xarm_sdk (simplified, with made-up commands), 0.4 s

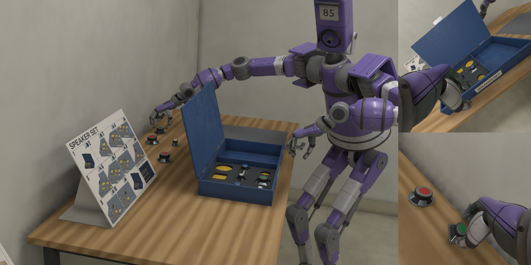R 584 -619 40, 11 -5 -99, 89 -44 12, 49, tips 15 15 124, 24 79 125, 6 79 125, -10 40 66. L 400 185 147, 6 -6 -100, -65 76 -9, 26, tips 15 -26 124, 24 -67 126, 6 -67 125, -10 -40 66. Base. Camera 1563 1386 771, -49 -81 -32, -86 50 4
right.set_servo_cartesian([584.1, -618.9, 39.9, 173.0, -0.2, 64.0])
right.set_gripper_position(433)
right.move_thumb(15.2, 15.0, 124.0)
right.move_index(23.7, 78.7, 125.1)
right.move_middle(6.3, 79.1, 124.9)
right.move_ring(-10.2, 40.4, 66.4)
left.set_servo_cartesian([400.0, 185.5, 147.0, -175.1, 0.2, -139.6])
left.set_gripper_position(229)
left.move_thumb(15.0, -26.5, 124.2)
left.move_index(23.8, -67.4, 125.7)
left.move_middle(6.2, -67.3, 125.0)
left.move_ring(-9.9, -40.3, 65.7)
base.move(0.0, 0.0, 0.0)

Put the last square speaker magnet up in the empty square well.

right.set_servo_cartesian([584.0, -619.2, 28.5, 172.9, 0.3, 63.9])
right.set_gripper_position(141)
right.move_thumb(15.3, 26.8, 124.0)
right.move_index(23.8, 67.8, 125.1)
right.move_middle(6.3, 68.2, 125.0)
right.move_ring(-10.2, 40.4, 66.6)
left.set_servo_cartesian([399.7, 185.6, 147.1, -175.0, 0.2, -139.6])
left.move_thumb(14.2, -26.1, 124.2)
left.move_index(24.3, -67.4, 125.7)
left.move_middle(6.2, -67.4, 124.9)
left.move_ring(-9.9, -40.3, 65.8)
base.move(0.0, -0.1, 0.0)
